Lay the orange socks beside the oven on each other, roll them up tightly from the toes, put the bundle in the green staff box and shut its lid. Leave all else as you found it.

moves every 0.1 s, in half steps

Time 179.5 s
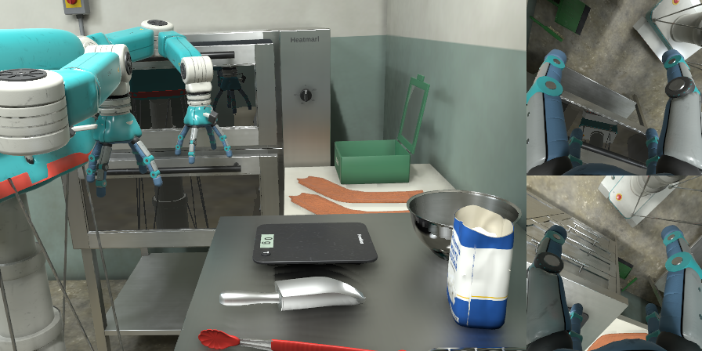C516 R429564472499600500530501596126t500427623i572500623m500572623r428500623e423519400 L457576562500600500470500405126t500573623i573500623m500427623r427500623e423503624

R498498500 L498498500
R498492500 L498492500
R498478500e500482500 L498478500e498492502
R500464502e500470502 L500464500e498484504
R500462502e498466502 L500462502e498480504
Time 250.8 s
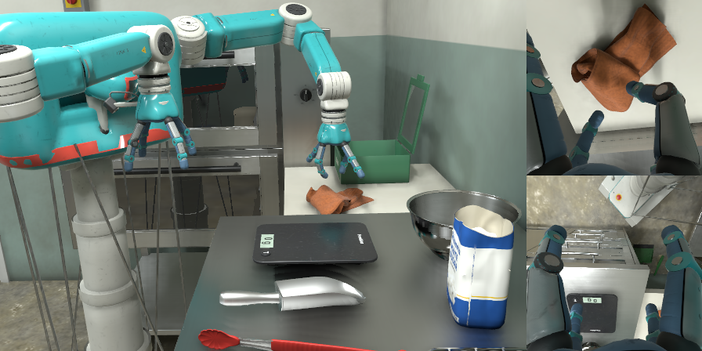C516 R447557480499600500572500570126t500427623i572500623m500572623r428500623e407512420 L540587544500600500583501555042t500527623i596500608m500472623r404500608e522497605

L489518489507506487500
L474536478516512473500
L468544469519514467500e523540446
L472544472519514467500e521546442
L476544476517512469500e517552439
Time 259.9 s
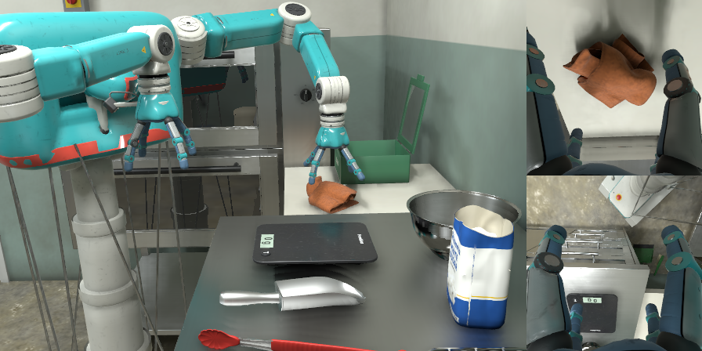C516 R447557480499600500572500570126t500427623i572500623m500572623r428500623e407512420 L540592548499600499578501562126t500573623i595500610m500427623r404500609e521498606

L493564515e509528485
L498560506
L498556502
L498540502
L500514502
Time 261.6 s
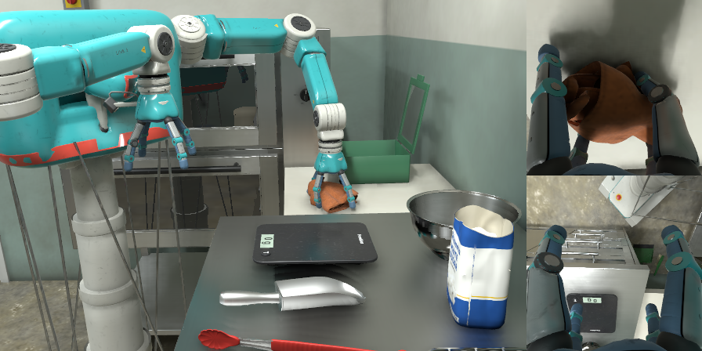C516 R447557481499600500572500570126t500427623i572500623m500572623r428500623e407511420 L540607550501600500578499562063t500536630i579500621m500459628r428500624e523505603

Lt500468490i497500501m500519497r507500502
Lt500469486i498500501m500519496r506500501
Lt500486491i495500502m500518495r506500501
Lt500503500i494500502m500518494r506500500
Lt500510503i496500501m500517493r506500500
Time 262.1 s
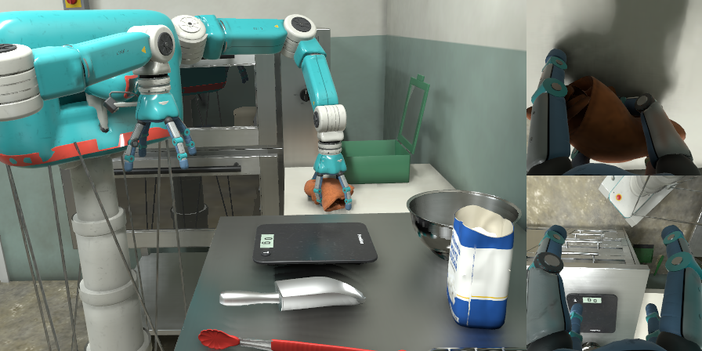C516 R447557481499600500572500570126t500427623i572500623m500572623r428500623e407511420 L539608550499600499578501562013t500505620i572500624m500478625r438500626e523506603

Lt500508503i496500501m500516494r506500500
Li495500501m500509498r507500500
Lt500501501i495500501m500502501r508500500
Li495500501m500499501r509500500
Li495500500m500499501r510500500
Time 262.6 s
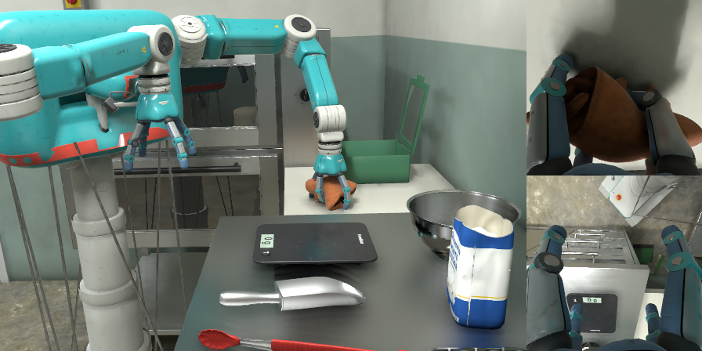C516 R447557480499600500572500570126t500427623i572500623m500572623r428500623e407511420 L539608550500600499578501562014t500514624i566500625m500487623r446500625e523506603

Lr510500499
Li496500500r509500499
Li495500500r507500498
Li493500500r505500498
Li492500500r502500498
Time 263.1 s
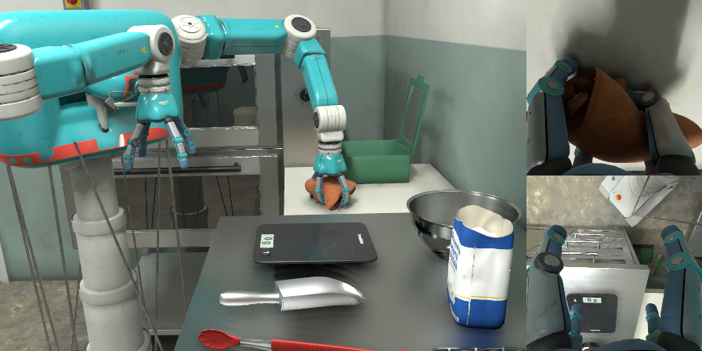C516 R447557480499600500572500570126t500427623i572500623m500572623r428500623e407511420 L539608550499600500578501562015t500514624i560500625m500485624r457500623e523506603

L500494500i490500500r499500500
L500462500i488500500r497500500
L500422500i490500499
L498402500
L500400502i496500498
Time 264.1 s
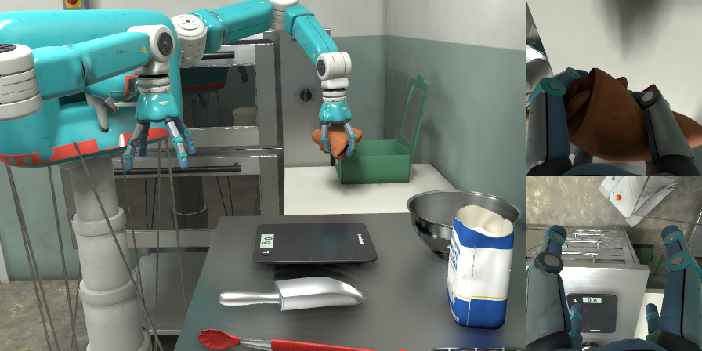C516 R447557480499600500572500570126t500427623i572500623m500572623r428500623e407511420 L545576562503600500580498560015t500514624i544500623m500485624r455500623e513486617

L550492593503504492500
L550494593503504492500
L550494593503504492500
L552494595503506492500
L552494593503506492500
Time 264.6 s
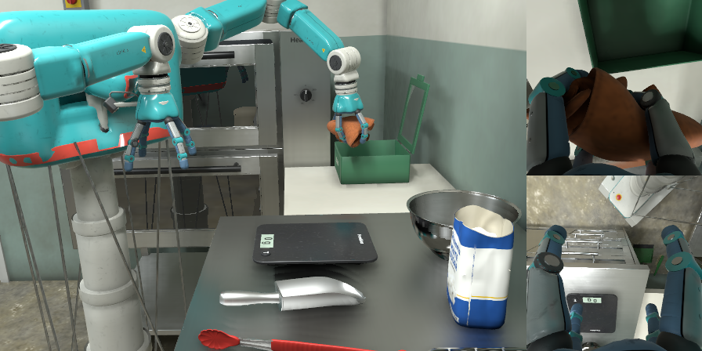C516 R447557481499600500572500570126t500427623i572500623m500572623r428500623e407511420 L560575587509600502582491557015t500514624i544500623m500485624r455500623e506481622

L550494593503504492500
L548494592503504492500
L550492593503506492500
L549492588505506492500
L531496557
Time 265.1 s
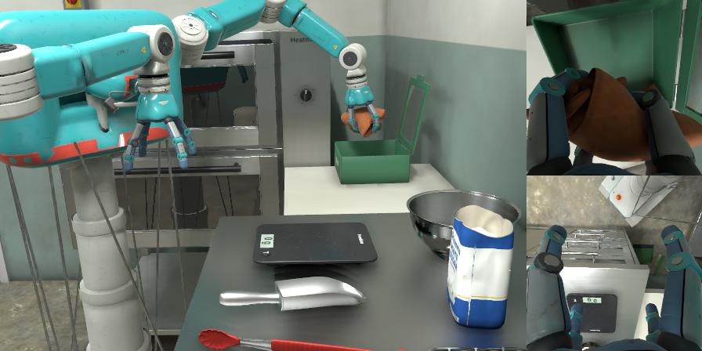C516 R447557481499600500572500570126t500427623i572500623m500572623r428500623e407511420 L574574611516599503583485553015t500514624i544500623m500485624r455500623e506481623

L510498521
hold
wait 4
L498496500
hold
hold
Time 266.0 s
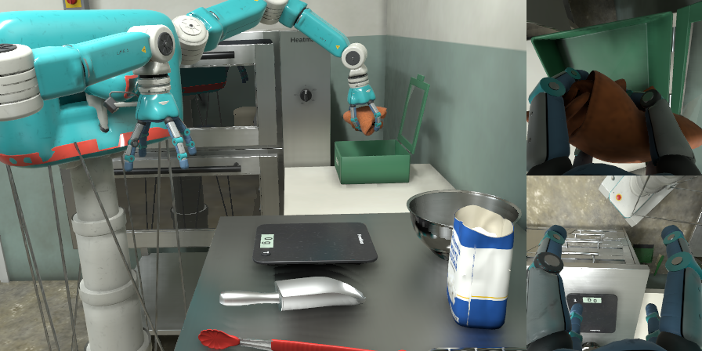C516 R447557480499600500572500570126t500427623i572500623m500572623r428500623e407511420 L576574614517599504584484553015t500514624i544500623m500485624r455500623e506482623

hold
L500528500
L500560500
L500574502
L500570502
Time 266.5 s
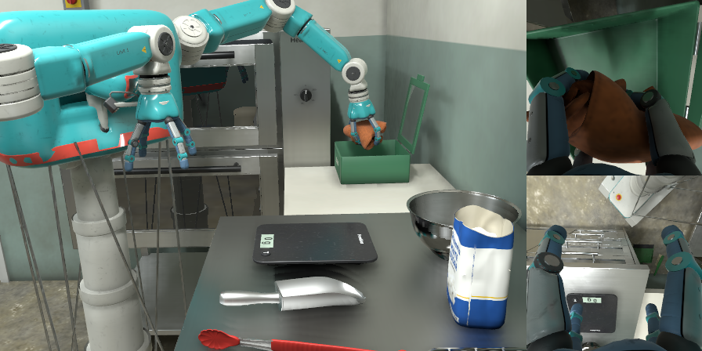C516 R447557481499600500572500570126t500427623i572500623m500572623r428500623e407511420 L576585614516599504584484553015t500514624i544500623m500485624r455500623e510487621

L498566500
L498562500
L498552502
L500540502
L500534502
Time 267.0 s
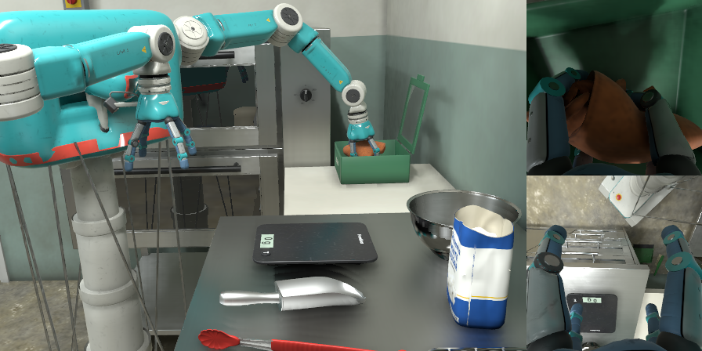C516 R447557481499600500572500570126t500427623i572500623m500572623r428500623e407511420 L576602614517599504584484553015t500514624i544500623m500485624r455500623e514497618

L500530500
L498518500
hold
hold
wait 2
Lt500509499i510500500m500492499r490500500
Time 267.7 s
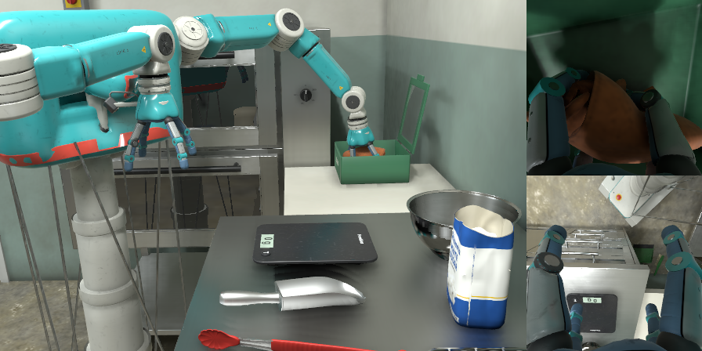C516 R447557481499600500572500570126t500427623i572500623m500572623r428500623e407511420 L575606614517599504584484553015t500514624i544500623m500485624r455500623e515501617

Lt500515500i512500500r489500501
Lt500521502m500487502r490500500
Lt500525502i508500500m500485503r492500500
L500498502t500525500i506500501m500484502r493500500
Lt500521498i506500501m500486501r494500500
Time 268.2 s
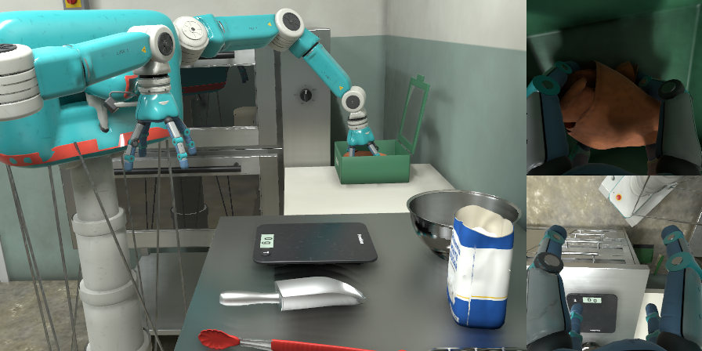C516 R447557481499600500572500570126t500427623i572500623m500572623r428500623e407511420 L575606614517599504584484553055t500540625i557500623m500471626r443500623e515501617

Li506500500m500487500r494500500
Li506500500m500487499r495500500
Li506500499m500487498r495500500
Li506500499m500487498r495500500
Lm500487497r495500500
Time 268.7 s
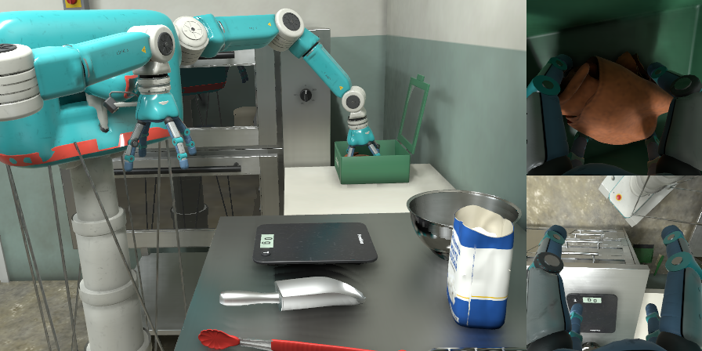C516 R447557481499600500572500570126t500427623i572500623m500572623r428500623e407511420 L576606614517599504583484553091t500556623i567500623m500451624r434500623e515501617

Lm500486497r497500500
Li501500500m500486496
Lm500496499
Lm500503501
Lm500506502
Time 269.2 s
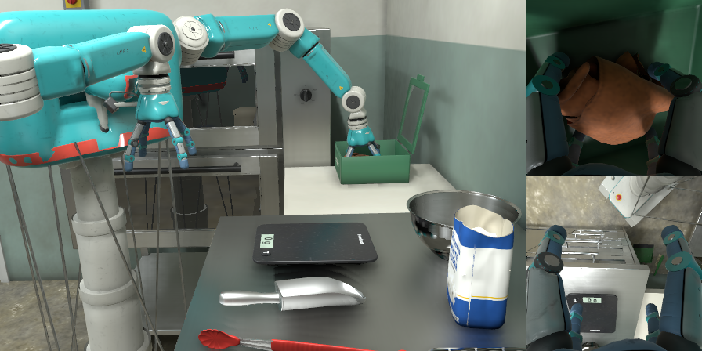C516 R447557481499600500572500570126t500427623i572500623m500572623r428500623e407511420 L575606614517599504584484553104t500556623i570500623m500439622r430500623e515501617

L498478500
L500446500m500506501
L500424500m500503501
L498418500m500501500
L498420500
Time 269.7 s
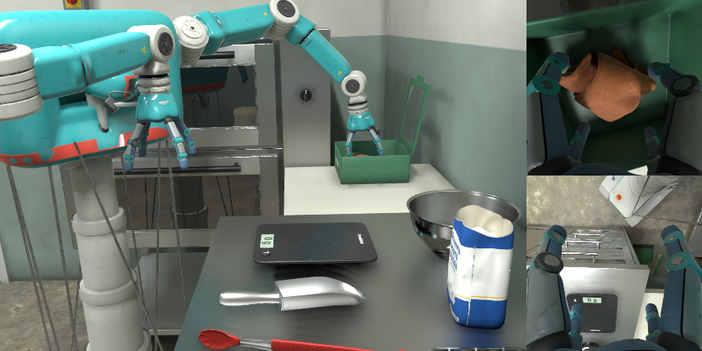C516 R447557480499600500572500570126t500427623i572500623m500572623r428500623e407511420 L575592614517598504583484553098t500556623i570500623m500445623r430500623e512491620

L500422502
L500442502
L498472500
hold
hold
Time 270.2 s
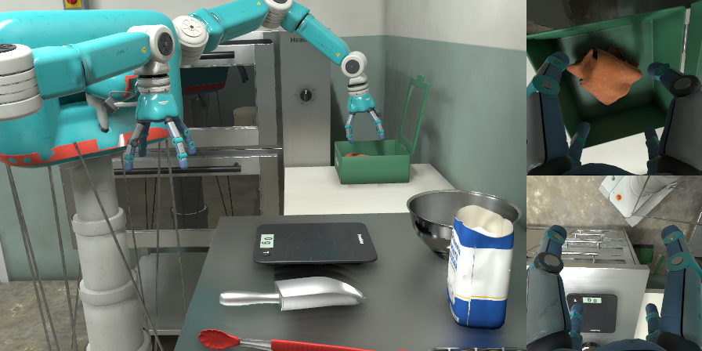C516 R447557481499600500572500570126t500427623i572500623m500572623r428500623e407511420 L575580614517599504584484553098t500556623i570500623m500444623r430500623e508485622

L502492500500502498500t500502500i505500499m500501500r495500498
L508454499503512492500t500496500i527500485m500509500r473500485
L516414495507524485500t500493500m500512500
L521394492510528479500m500512500
L523392492510528479500t500496500m500512500
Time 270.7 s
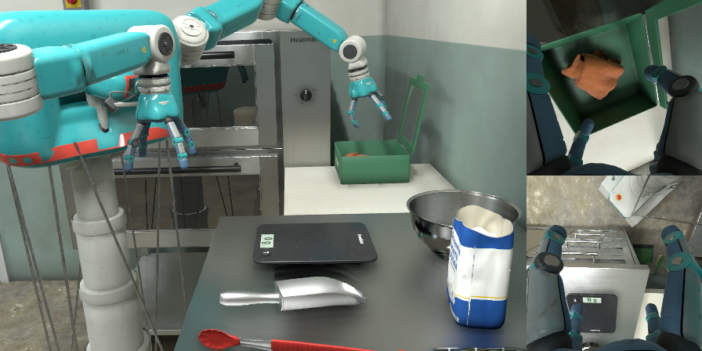C516 R447557481499600500572500570126t500427623i572500623m500572623r428500623e407511420 L579565613528596505588473539083t500551623i594500610m500454623r406500610e502477624

L523394494510530479500m500512500
L521396494510530479500t500499500m500512500e462472517
L521394494510528479500t500496500m500512500e464480517
L527398494510528479500t500492500m500512500
L549418494510524479500t500490500m500507500
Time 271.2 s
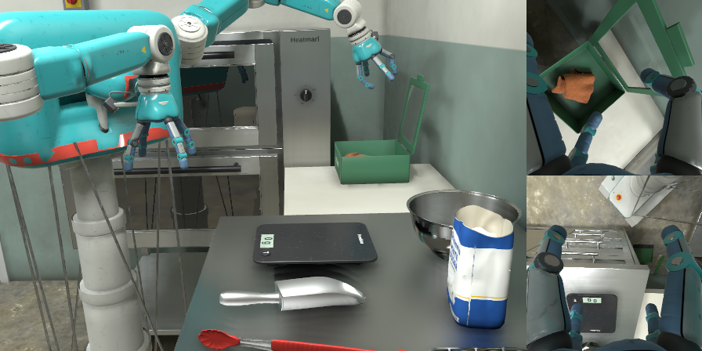C516 R447557481499600500572500570126t500427623i572500623m500572623r428500623e407511420 L586537611548588503587452511061t500546623i596500608m500471623r404500609e493470628

L573446494506516478500t500488500m500505500
L591478494504508480500t500488500m500504500
L595502496501502484500t500487500
L560506497501500490500t500488500
Lt500492497i498500502m500512495r501500501
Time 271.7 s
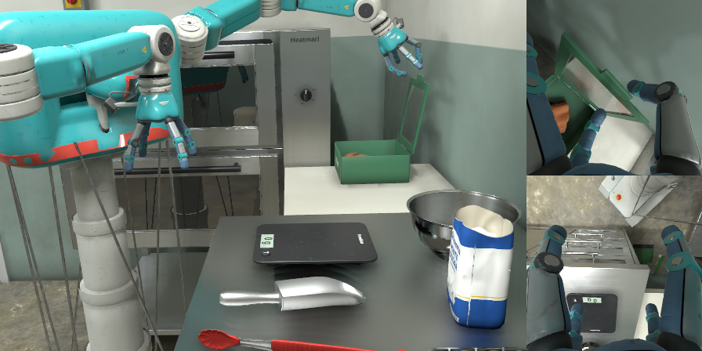C516 R447557480499600500572500570126t500427623i572500623m500572623r428500623e407511420 L607531609560580502580440503037t500527624i596500608m500477623r404500609e504477623

Lt500497500i500500501m500501500r500500499
Lt500498500
L500500502m500495502
Lr497500497
L506504499i502500498r497500497
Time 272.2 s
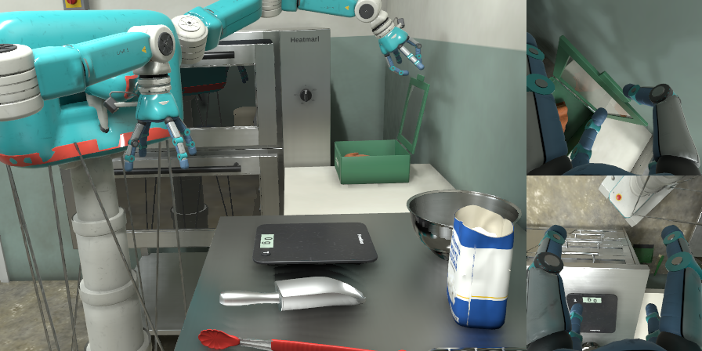C516 R447557480499600500572500570126t500427623i572500623m500572623r428500623e407511420 L608531609561579502579439503031t500523623i595500610m500478623r407500611e504477623

L516512495i502500498
L527522490
L531526489
L523524492500498500500
L508522497
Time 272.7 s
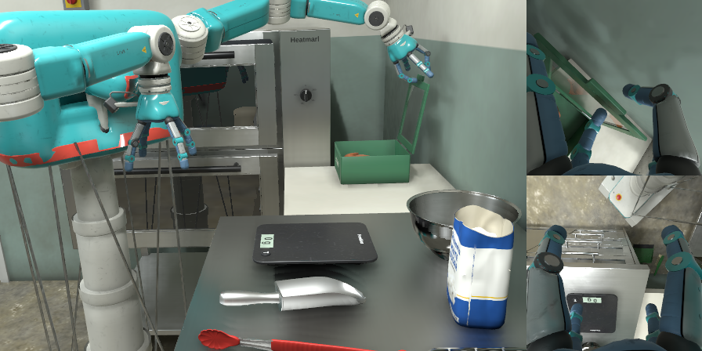C516 R447557480499600500572500570126t500427623i572500623m500572623r428500623e407511420 L614537607561579502579439503031t500523623i594500610m500478623r407500611e510483619

L498522500
L496522502
L496516502
hold
Lr495500496
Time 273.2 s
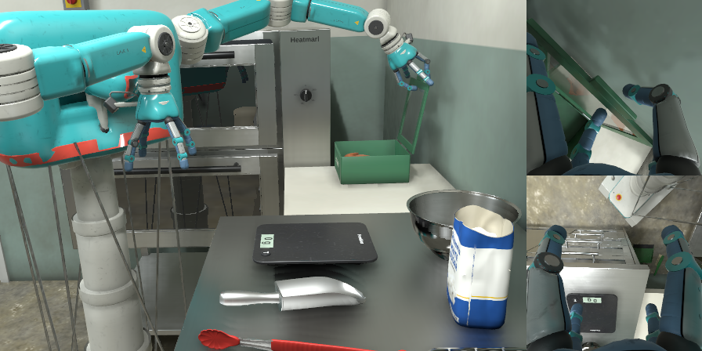C516 R447557480499600500572500570126t500427623i572500623m500572623r428500623e407511420 L614542607561579503579439504031t500523623i594500610m500478623r406500611e511484619

hold
hold
L472496500r498500498
L444492501
L429488504
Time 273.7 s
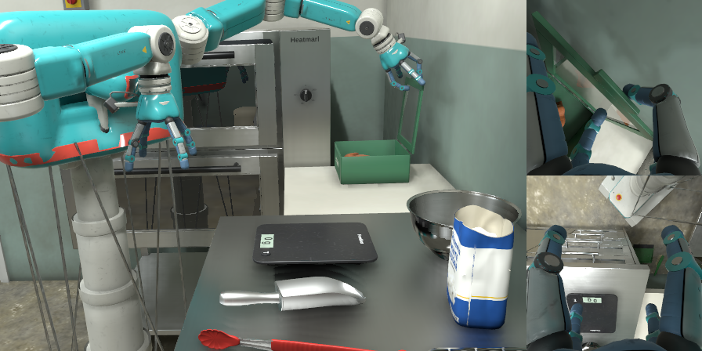C516 R447557480499600500572501570126t500427623i572500623m500572623r428500623e407511420 L608542607561579503579439504031t500523623i594500610m500478623r404500609e506480622

L429490504
L434496502
L436502503
L434504502
L434508502498502500500e459472515
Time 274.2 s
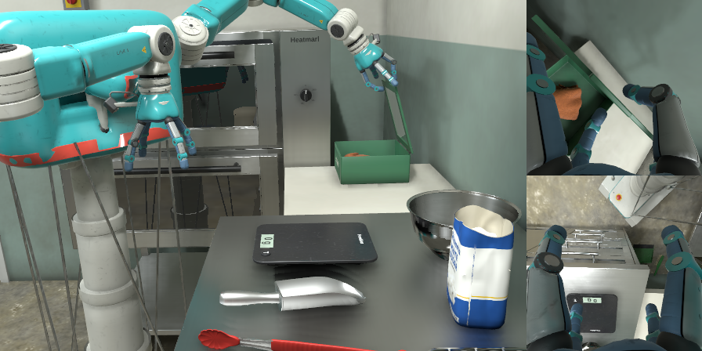C516 R447557480499600500572500570126t500427623i572500623m500572623r428500623e407511420 L588542608561579503579439504031t500523623i594500610m500478623r405500610e493469627

L436514503e463478513
L438520503
L437534505500496502500
L439544505500492502500
L443554507500490502500
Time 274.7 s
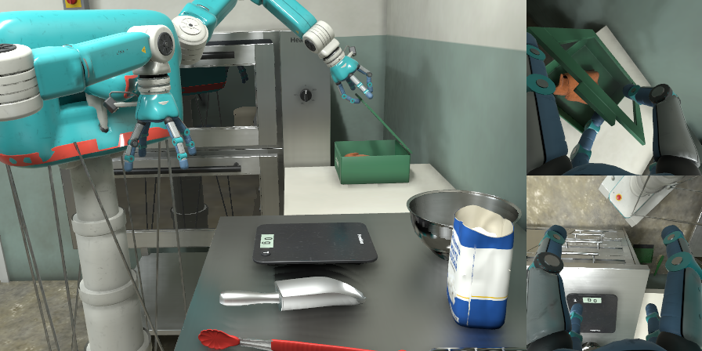C516 R447557480499600500572500570126t500427623i572500623m500572623r428500623e407511420 L571551609561579505579439506032t500523623i594500610m500477623r405500610e485464630

L447560508500490502500
L453566506500488502500
L459568505500486504500
L466568503498488506500
L470564501498490506500
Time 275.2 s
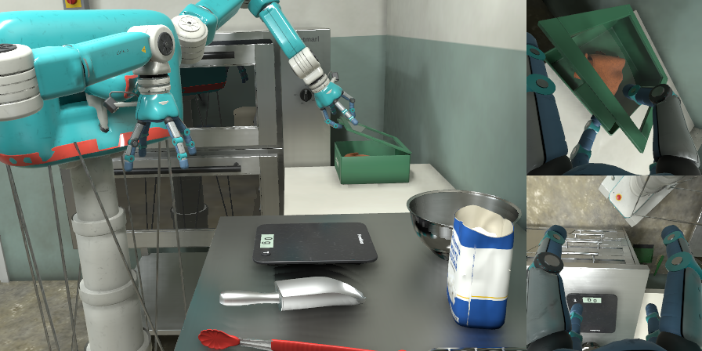C516 R447557481499600500572500570126t500427623i572500623m500572623r428500623e407511420 L560570610558581510580441515032t500523623i594500610m500477623r405500610e488469631

L476556502500490504500
L482550502500492504500
L486548503500494504500
L488546503500494504500
L490538503500496504500
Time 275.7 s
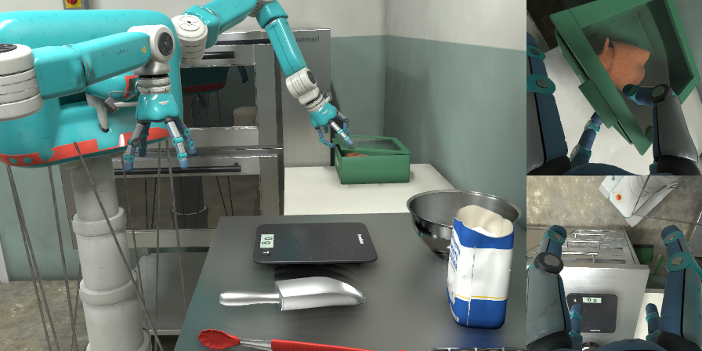C516 R447557481499600500572500570126t500427623i572500623m500572623r428500623e407511420 L555584611554583514580444521032t500523623i594500610m500477623r405500610e497476629

L492528501500498504500
L490522501498498504500
L482516498498498506500
L471498490497500508500m500501499
L463476481497502512500m500501500
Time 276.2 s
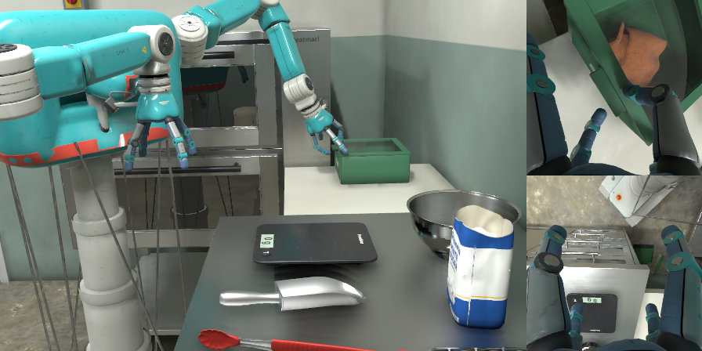C516 R447557481499600500572500570126t500427623i572500623m500572623r428500623e407511420 L550587609549586513583449522031t500523623i594500610m500478623r405500610e499478628

L466450471497504516500
L475430462496506520500
L479424458494508520500m500499500
L481430460494508520500
L488456475
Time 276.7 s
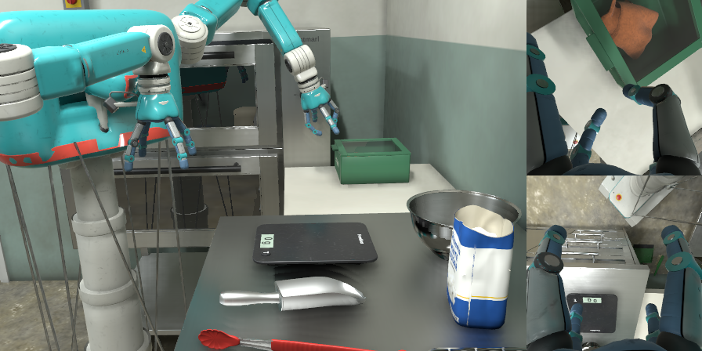C516 R447557480499600500572500570126t500427623i572500623m500572623r428500623e407511420 L544570599534594507592465519032t500523623i594500610m500477623r405500610e488468631

L495484492499502506500
hold
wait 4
L500498502
L500498502
hold
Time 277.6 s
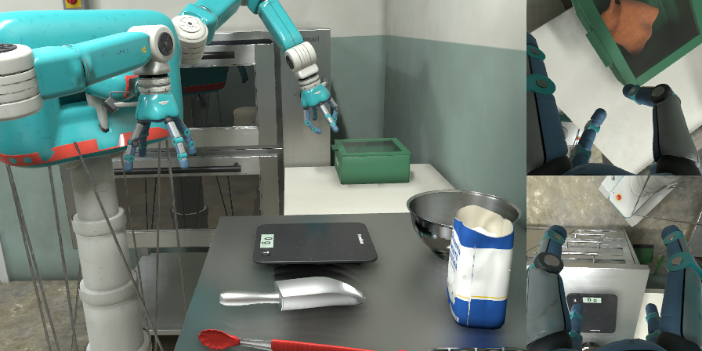C516 R447557481499600500572500570126t500427623i572500623m500572623r428500623e407511420 L543570599533594507592467519032t500523623i594500610m500477623r405500610e488468631

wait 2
Lt500507502i499500500m500493502r501500501
Lt500523505i492500506m500477505r509500507
Lt500537503i484500510m500461502r517500511
Lt500541498i482500510m500458498r520500512
Lt500529496i488500506r515500508
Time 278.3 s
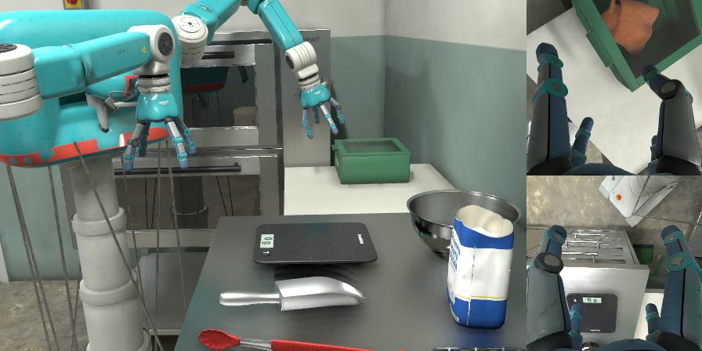C516 R447557481499600500572500570126t500427623i572500623m500572623r428500623e407511420 L543570599533594507592467519100t500557627i578500622m500443627r419500619e488468631

Lt500516496i495500502m500484496
Li500500499
Li503500498
Li504500497
Li504500497
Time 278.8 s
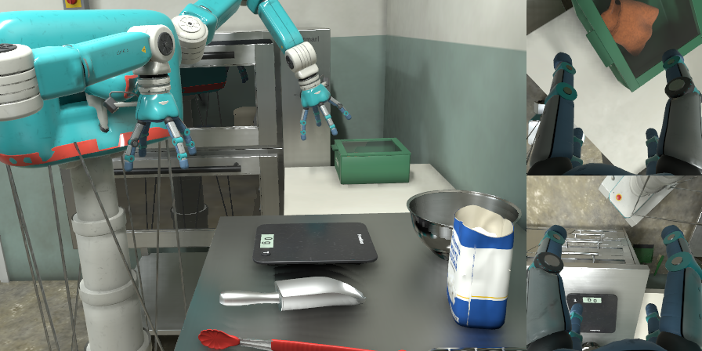C516 R447557481499600500572500570126t500427623i572500623m500572623r428500623e407511420 L543570599533594507592467519126t500573623i569500626m500428624r427500623e488468631

Lt500499500i504500497
Li504500497
Li504500497
Li504500497
Li504500497
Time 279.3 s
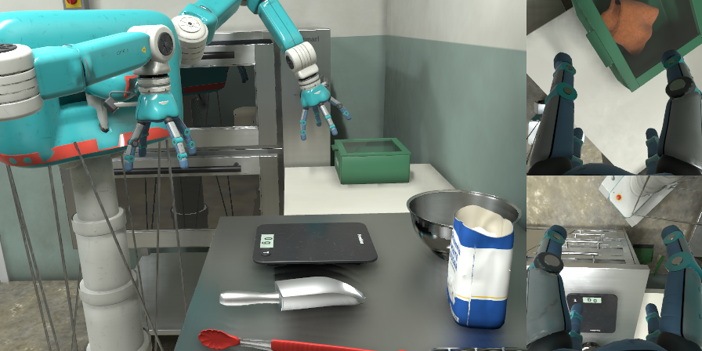C516 R447557481499600500572500570126t500427623i572500623m500572623r428500623e407511420 L543570599533594507592467519126t500572623i568500626m500428623r427500623e488468631

Li504500497
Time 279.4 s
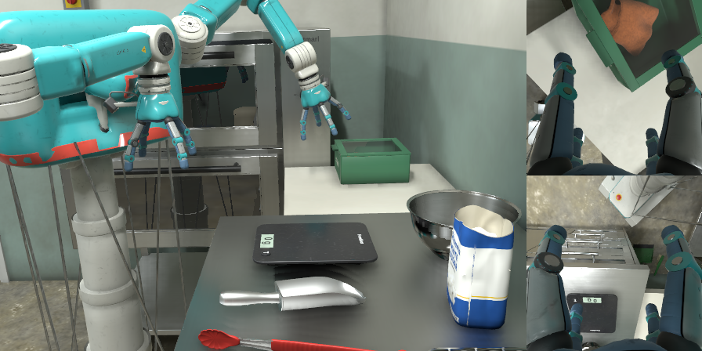C516 R447557481499600500572500570126t500427623i572500623m500572623r428500623e407511420 L543570599533594507592467519126t500572623i568500626m500428623r427500623e488468631

Li504500497
Li504500497
Li504500497
Li504500497
Li504500497
Li504500497
Li505500497
Li505500497
Li505500497
Li504500497
Li504500497
Li504500497
Li504500497
Li505500497
Li505500497
Li505500497
Li504500497
Li504500497
Li504500497
Li504500497
Li504500497
Li505500497
Li505500497
Li505500497
Li504500497
Li504500497
Li504500497
Li504500497
Li505500497
Li505500497
Li505500497
Li504500497
Li504500497
Li504500497
Li504500497
Li504500497
Li505500497
Li505500497
Li505500497
Li504500497
Li504500497
Li504500497
Li504500497
Li504500497
Li505500497
Li505500497
Li505500497
Li504500497
Li504500497
Li504500497
Li504500497
Li505500497
Li505500497
Li505500497
Li504500497
Li504500497
Li504500497
Li504500497
Li504500497
Li505500497
Li505500497
Li505500497
Li504500497
Li504500497
Li504500497
Li504500497
Li504500497
Li505500497
Li505500497
Li505500497
Li504500497
Li504500497
Li504500497
Li504500497
Li505500497
Li505500497
Li505500497
Li504500497
Li504500497
Li504500497
Li504500497
Li504500497
Li505500497
Li505500497
Li505500497
Li504500497
Li504500497
Li504500497
Li504500497
Li504500497
Li505500497
Li505500497
Li505500497
Li504500497
Li504500497
Li504500497
Li504500497
Li504500497
Li505500497
Li505500497
Li505500497
Li504500497
Li504500497
Li504500497
Li504500497
Li505500497
Li505500497
Li505500497
Li504500497
Li504500497
Li504500497
Li504500497
Li504500497
Li505500497
Li505500497
Li505500497
Li504500497
Li504500497
Li504500497
Li504500497
Li504500497
Li505500497
Li505500497
Li505500497
Li504500497
Li504500497
Li504500497
Li504500497
Li505500497
Li505500497
Li505500497
Li504500497
Li504500497
Li504500497
Li504500497
Li504500497
Li505500497
Li505500497
Li505500497
Li504500497
Li504500497
Li504500497
done
